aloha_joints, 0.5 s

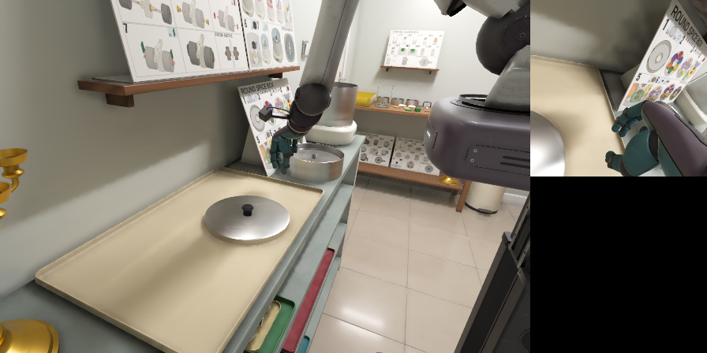R joints 13 52 6 119 48 -33 -16, 484 -113 91, 0 0 -100, 71 -70 0, 30, tips 15 24 124, 24 69 125, 7 69 125, -10 40 66, -22 39 59. Torso joints 864. Base. Camera 199 620 400, 38 -84 -40, -90 -43 4
[0.226, 0.913, 0.098, 2.069, 0.837, -0.574, -0.281, 0.31, 0.015, 0.024, 0.124, 0.024, 0.069, 0.125, 0.007, 0.069, 0.125, -0.010, 0.040, 0.066, -0.022, 0.039, 0.059, 0.864, 0.000, 0.000, 0.000]

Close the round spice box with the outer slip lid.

[-0.091, 0.961, 0.195, 1.989, 1.277, -0.701, -0.396, 0.31, 0.015, 0.024, 0.124, 0.024, 0.069, 0.125, 0.007, 0.069, 0.125, -0.010, 0.040, 0.066, -0.021, 0.039, 0.059, 0.865, 0.000, 0.000, 0.000]
